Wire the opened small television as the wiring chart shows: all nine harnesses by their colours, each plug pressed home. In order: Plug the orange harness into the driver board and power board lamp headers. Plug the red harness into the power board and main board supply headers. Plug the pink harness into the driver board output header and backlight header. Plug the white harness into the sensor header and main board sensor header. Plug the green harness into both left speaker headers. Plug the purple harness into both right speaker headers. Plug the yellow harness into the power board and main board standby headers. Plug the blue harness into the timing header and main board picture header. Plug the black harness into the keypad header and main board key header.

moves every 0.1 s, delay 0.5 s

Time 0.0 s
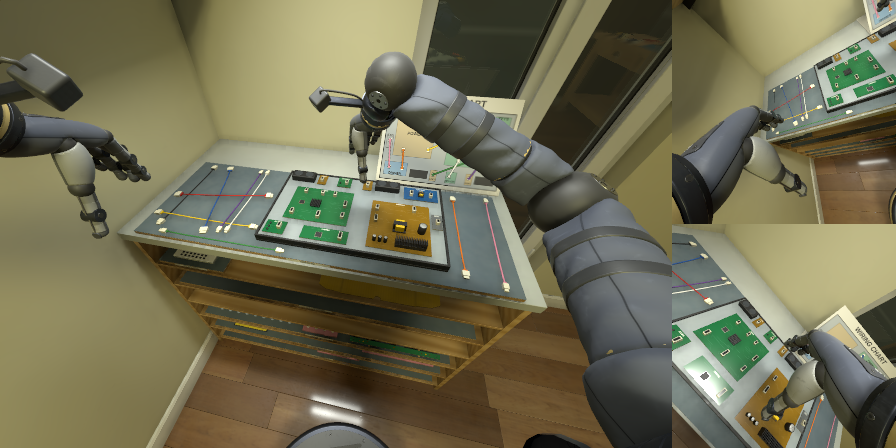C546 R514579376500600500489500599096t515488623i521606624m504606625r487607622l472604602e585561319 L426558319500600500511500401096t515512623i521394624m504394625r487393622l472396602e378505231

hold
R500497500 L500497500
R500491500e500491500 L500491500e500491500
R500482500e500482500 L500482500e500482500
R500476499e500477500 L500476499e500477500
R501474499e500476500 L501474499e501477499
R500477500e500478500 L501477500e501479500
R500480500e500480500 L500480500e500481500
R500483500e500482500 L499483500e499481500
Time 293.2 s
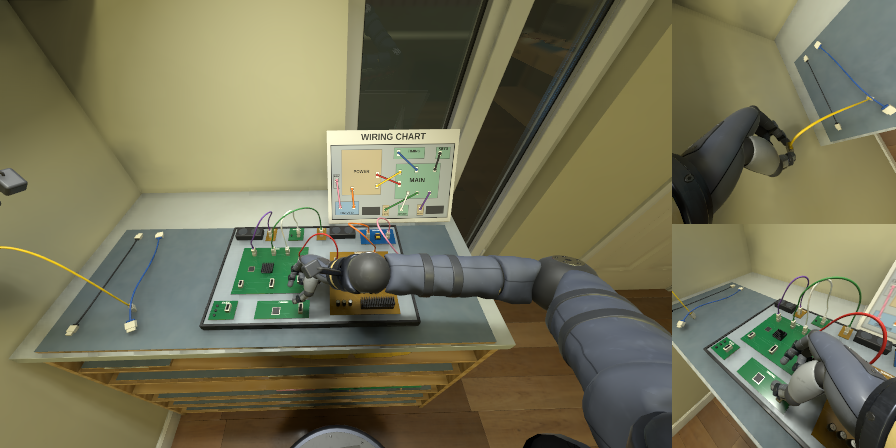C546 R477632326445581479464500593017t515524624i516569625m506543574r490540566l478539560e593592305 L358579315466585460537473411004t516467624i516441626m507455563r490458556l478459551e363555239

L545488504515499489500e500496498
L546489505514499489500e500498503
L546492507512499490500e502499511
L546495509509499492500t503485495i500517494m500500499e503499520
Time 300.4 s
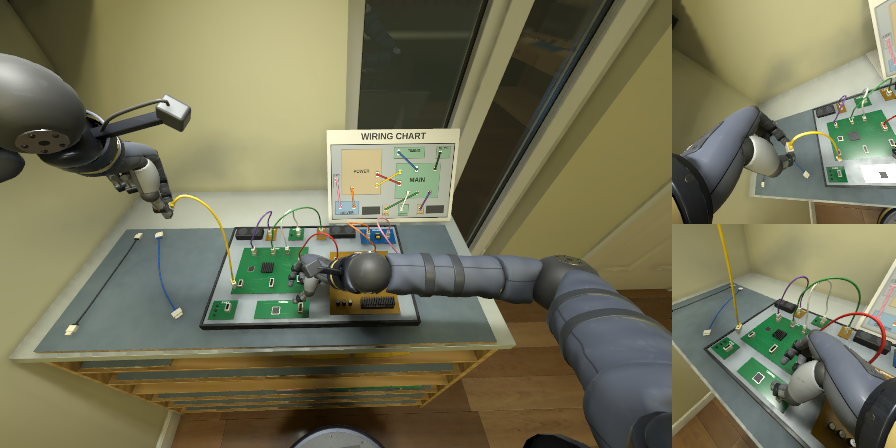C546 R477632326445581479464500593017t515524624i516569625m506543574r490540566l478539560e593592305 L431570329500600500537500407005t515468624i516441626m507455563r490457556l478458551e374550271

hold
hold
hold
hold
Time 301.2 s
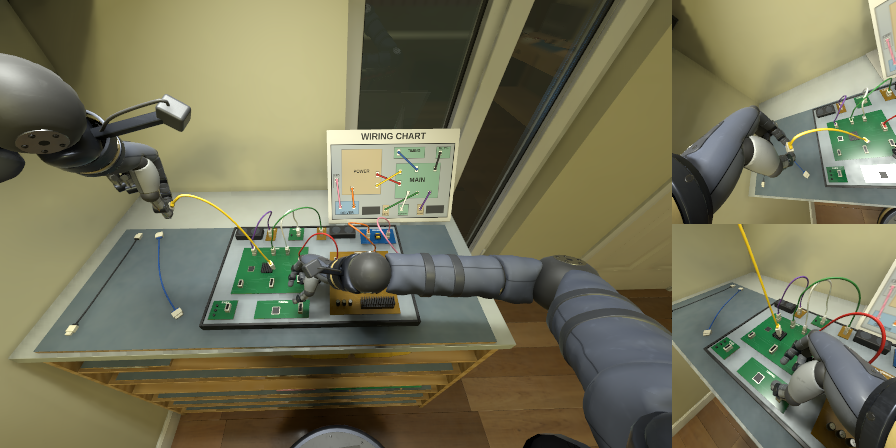C546 R477632326445581479464500593017t515524624i516569625m506543574r490540566l478539560e593592305 L431570329500600500537500407005t515468624i516441626m507455563r490457556l478458551e374550271

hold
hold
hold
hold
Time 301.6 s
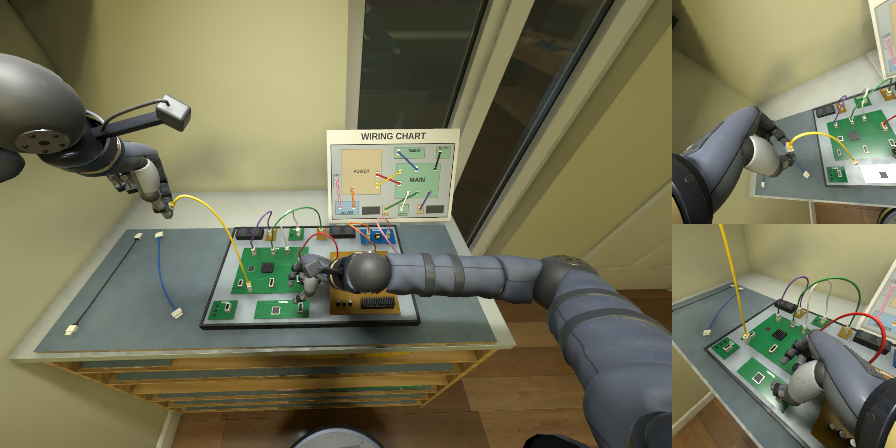C546 R477632326445581479464500593017t515524624i516569625m506543574r490540566l478539560e593592305 L431570329500600500537500407005t515468624i516441626m507455563r490457556l478458551e374550271

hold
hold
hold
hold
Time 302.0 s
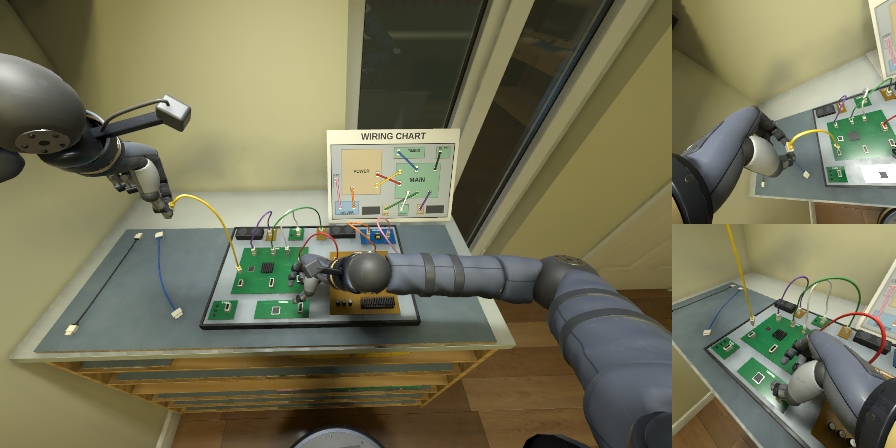C546 R477632326445581479464500593017t515524624i516569625m506543574r490540566l478539560e593592305 L431570329500600500537500407005t515468624i516441626m507455563r490457556l478458551e374550271

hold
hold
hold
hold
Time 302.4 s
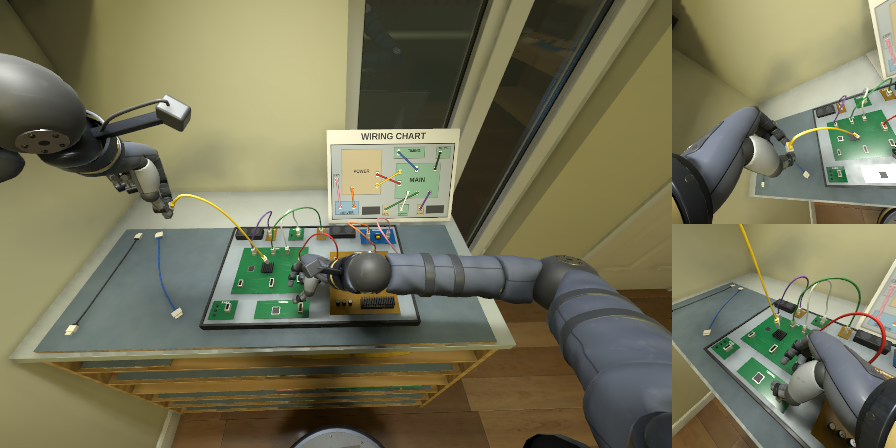C546 R477632326445581479464500593017t515524624i516569625m506543574r490540566l478539560e593592305 L431570329500600500537500407005t515468624i516441626m507455563r490457556l478458551e374550271

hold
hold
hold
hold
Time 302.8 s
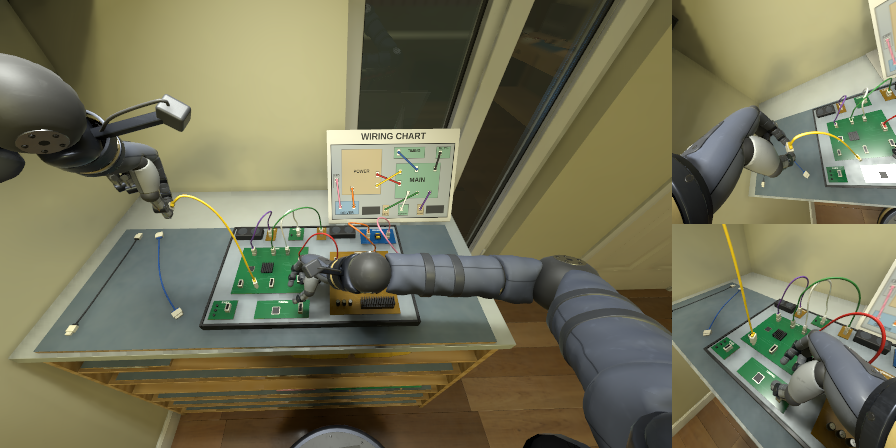C546 R477632326445581479464500593017t515524624i516569625m506543574r490540566l478539560e593592305 L431570329500600500537500407005t515468624i516441626m507455563r490457556l478458551e374550271

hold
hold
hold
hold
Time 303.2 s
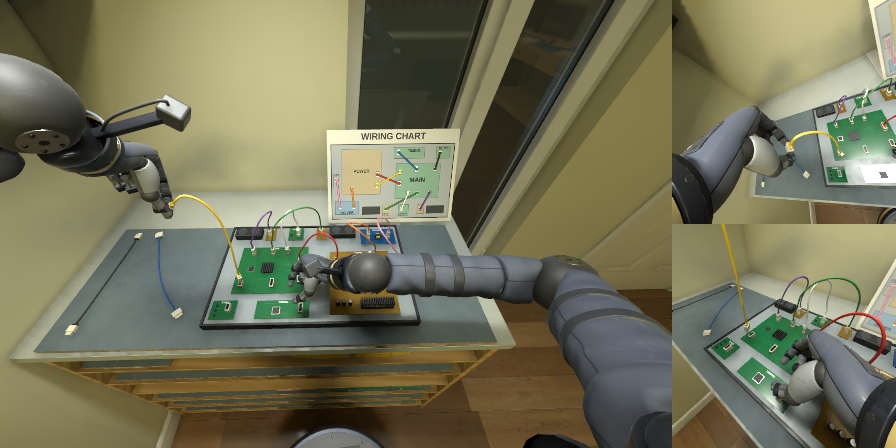C546 R477632326445581479464500593017t515524624i516569625m506543574r490540566l478539560e593592305 L431570329500600500537500407005t515468624i516441626m507455563r490457556l478458551e374550271

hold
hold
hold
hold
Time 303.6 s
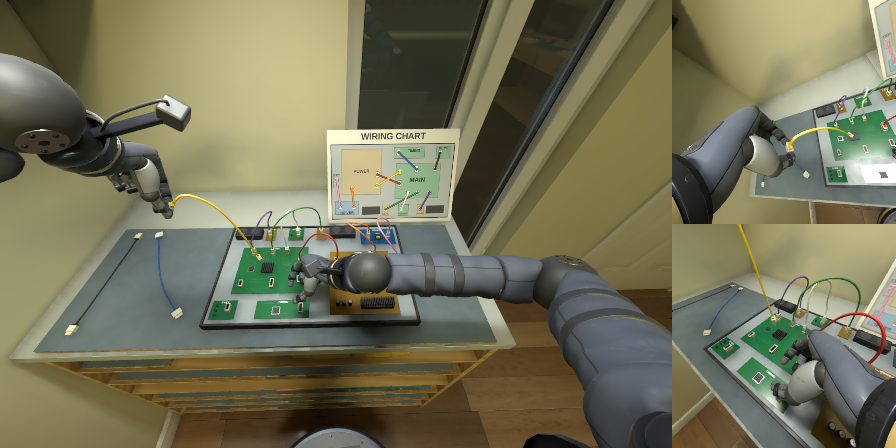C546 R477632326445581479464500593017t515524624i516569625m506543574r490540566l478539560e593592305 L431570329500600500537500407005t515468624i516441626m507455563r490457556l478458551e374550271

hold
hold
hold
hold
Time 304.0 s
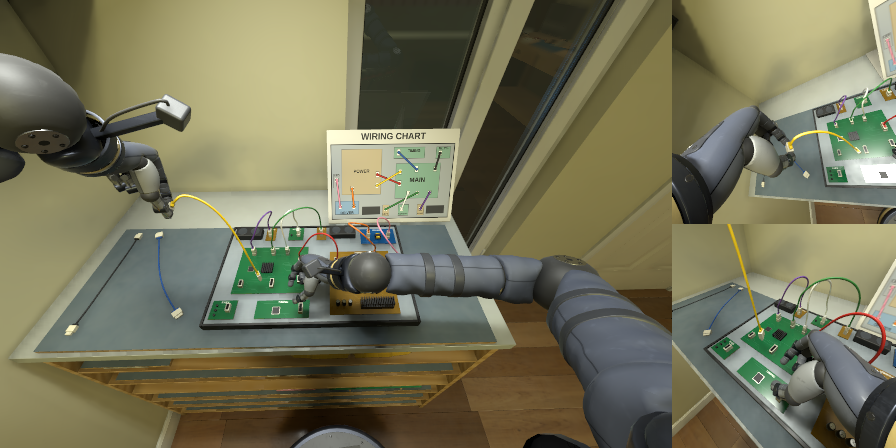C546 R477632326445581479464500593017t515524624i516569625m506543574r490540566l478539560e593592305 L431570329500600500537500407005t515468624i516441626m507455563r490457556l478458551e374550271

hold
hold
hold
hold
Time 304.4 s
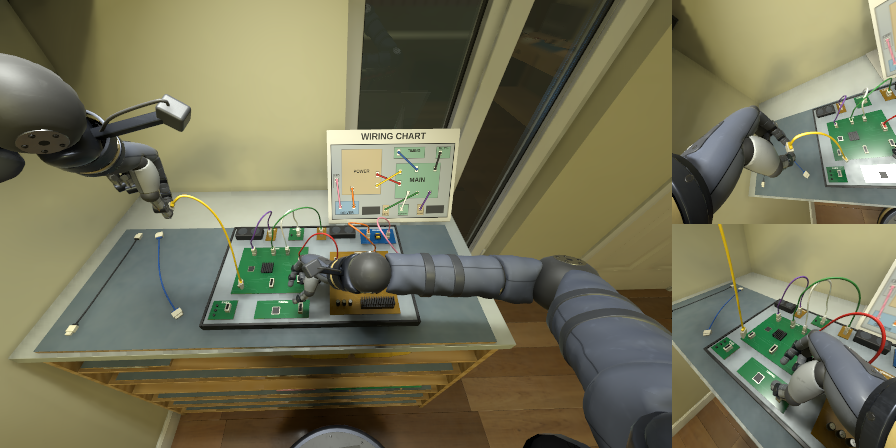C546 R477632326445581479464500593017t515524624i516569625m506543574r490540566l478539560e593592305 L431570329500600500537500407005t515468624i516441626m507455563r490457556l478458551e374550271

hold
R496499503501499499500
R491499506502499497500
R484498511502500494500
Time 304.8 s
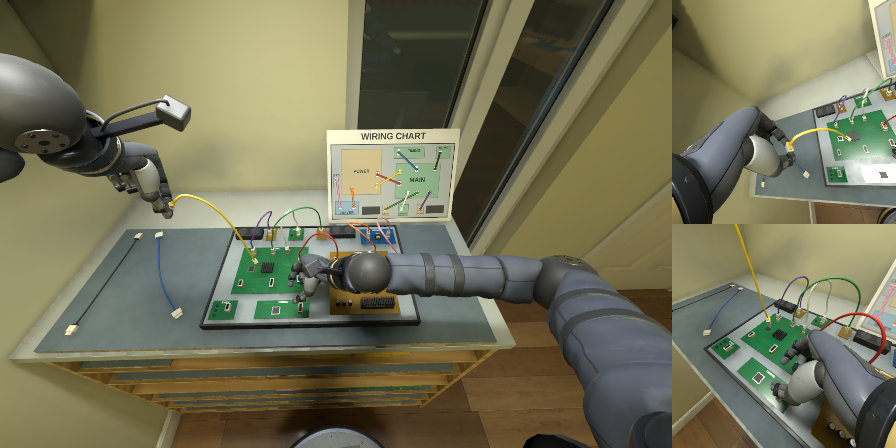C546 R477632326445581479464500593017t515524624i516569625m506543574r490540566l478539560e593592305 L431570329500600500537500407005t515468624i516441626m507455563r490457556l478458551e374550271

R477497516503500492500e468491518
R473497519504500491500e462487520
R473497519505500490500
R474497518505500490500
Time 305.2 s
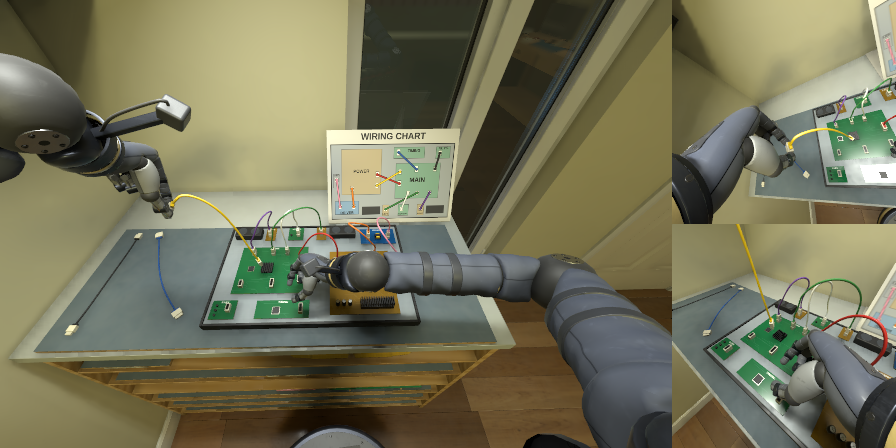C546 R476632327447582479463500593017t515524624i516569625m506543574r490540566l478539560e591591307 L431570329500600500537500407005t515468624i516441626m507455563r490457556l478458551e373550271

R476496517504500490500
R482497513503500493500
R488498508502500496500
R495499504
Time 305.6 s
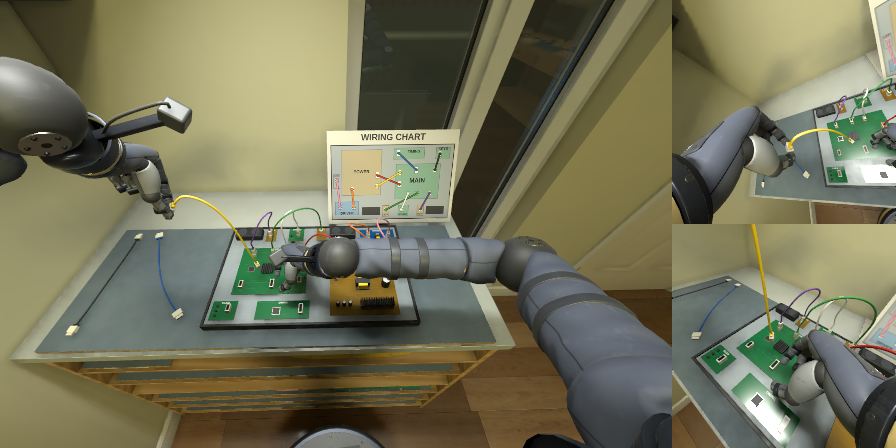C546 R466631335459590484463500593017t515524624i516569625m506543574r490540566l478539560e576587315 L431570329500600500537500407005t515468624i516441626m507455563r490457556l478458551e374550271

hold
hold
hold
hold
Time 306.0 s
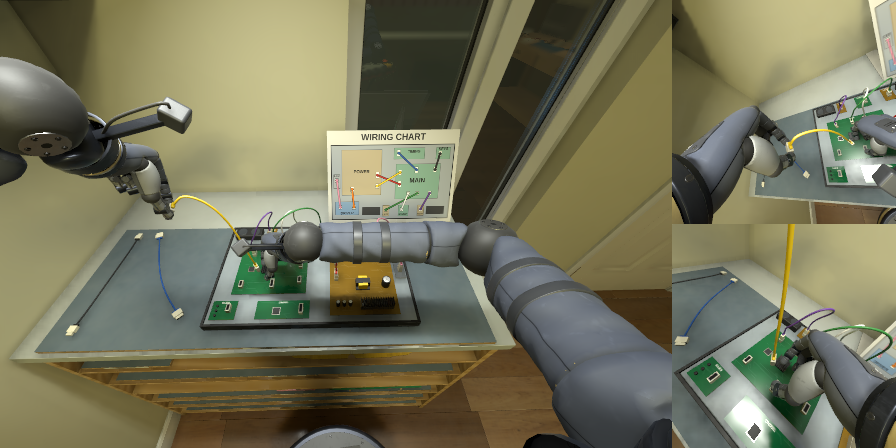C546 R458631341469594488463500593017t515524624i516569625m506543574r490540566l478539560e564583318 L432570329500600500537500407005t515468624i516441626m507455563r490457556l478458551e374550271

hold
hold
hold
hold
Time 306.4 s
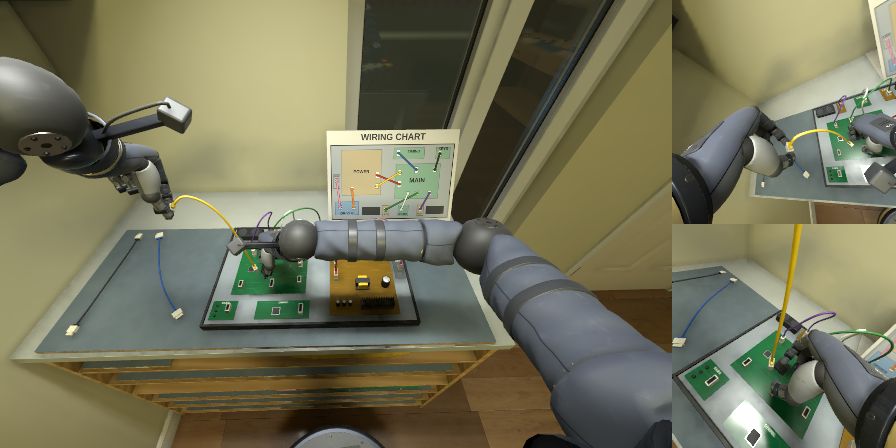C546 R457630341469594488463500593017t515524624i516569625m506543574r490540566l478539560e563583318 L431570329500600500536500407005t515468624i516441626m507455563r490457556l478458551e373550271

Lt500491498
hold
hold
hold
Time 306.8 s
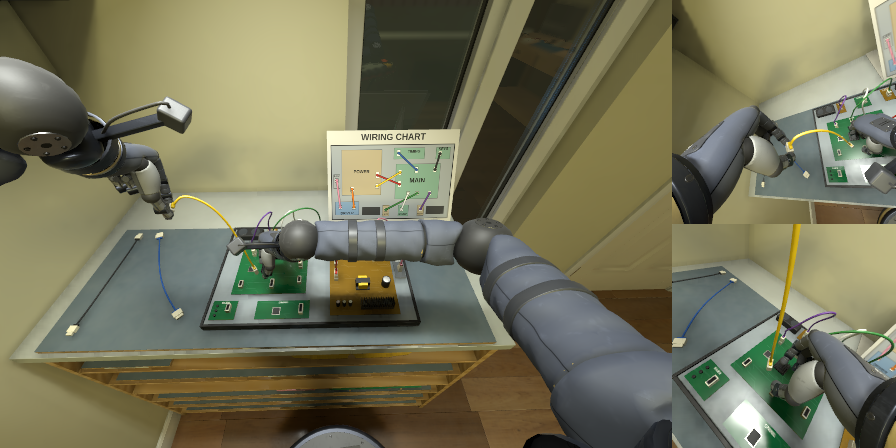C546 R457630341469594488463500593017t515524624i516569625m506543574r490540566l478539560e563583318 L431570329500600500537500407005t515468624i516441626m507455563r490457556l478458551e374550271

hold
hold
R500499501501498500500
R500498502502496500500
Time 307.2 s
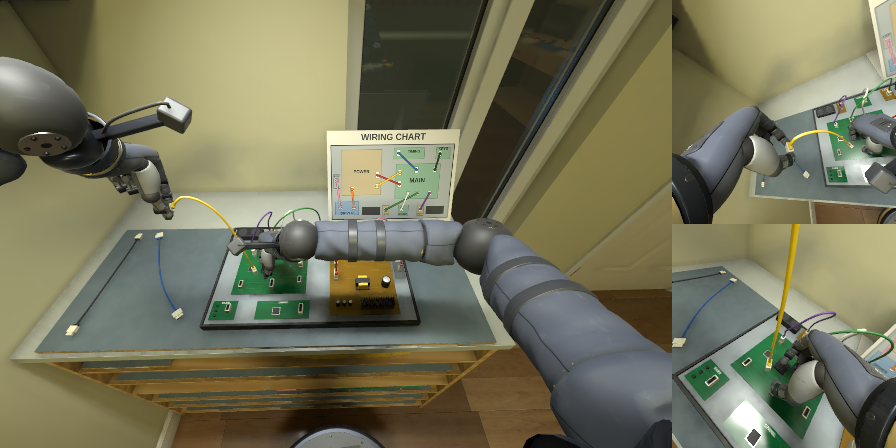C546 R457630341469594488463500593017t515524624i516569625m506543574r490540566l478539560e563583318 L431570329500600500537500407005t515468624i516441626m507455563r490457556l478458551e374550271

R500497503503494499500
R500496504504491500500
R500495505504490500500
R500495505504490500500
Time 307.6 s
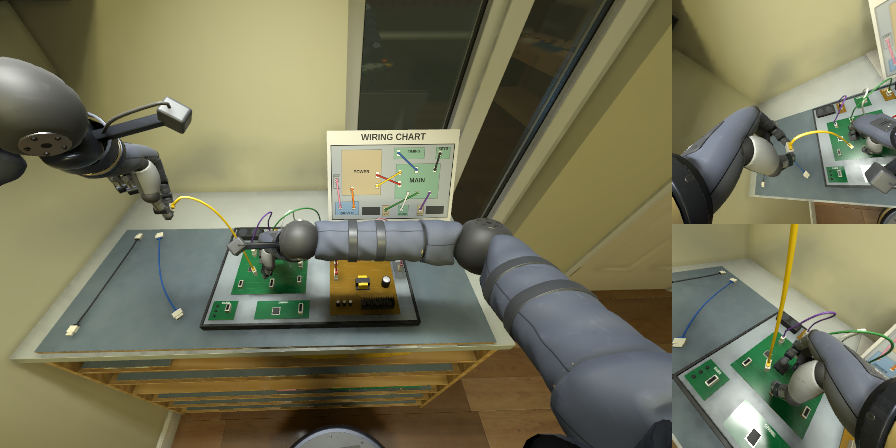C546 R457630341469594488462499592017t515524624i516569625m506543574r490540566l478539560e563583318 L431570329500600500537500407005t515468624i516441626m507455563r490457556l478458551e374550271

R500496503503492500500
R500497502502495500500
hold
hold
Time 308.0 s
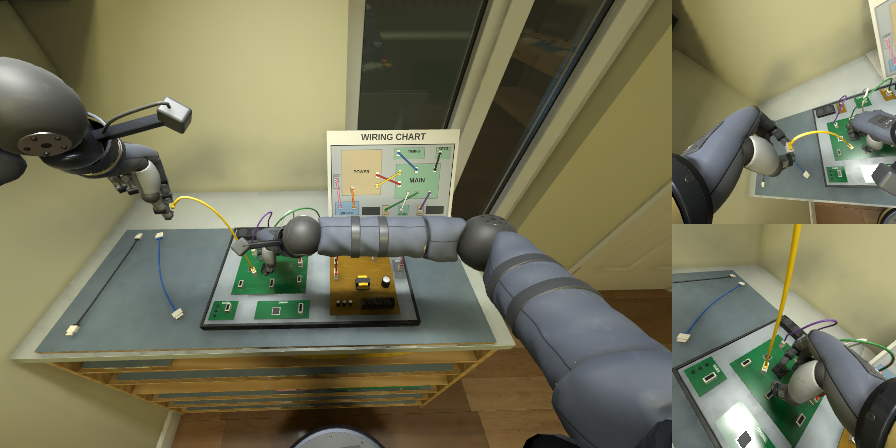C546 R457628343471595490450494586017t515524624i516569625m506543574r490540566l478539560e564581319 L431570329500600500537500407005t515468624i516441626m507455563r490457556l478458551e374550271

hold
R495504495498501500500e494499501
R489507490496503500500
R486508489497502500500
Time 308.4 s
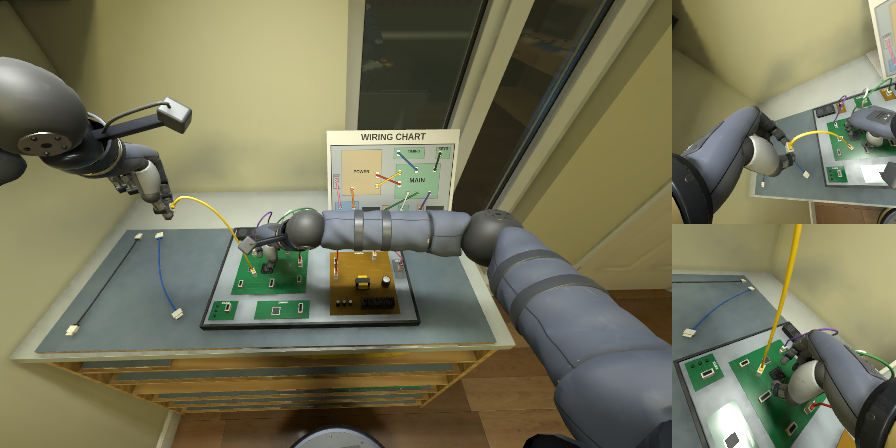C546 R457628344472596490444492583017t515524624i516569625m506543574r490540566l478539560e565579320 L431570329500600500537500407005t515468624i516441626m507455563r490457556l478458551e374550271

R487508491t500503501i500496500
R492505494t500504501
R496502497i500495500
Rt500505500i500495500
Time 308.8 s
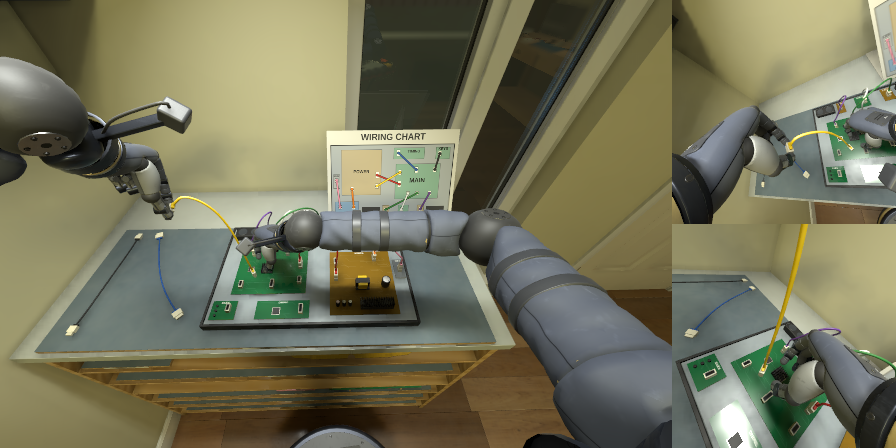C546 R455629342472595488446494584017t515524624i516569625m506543574r490540566l478539560e563580320 L431570329500600500537500407005t515468624i516441626m507455563r490457556l478458551e373550271

Rt500506500i500495500
Rt499505500i500495500
Rt499505500i500495500
Rt500504499i500496499
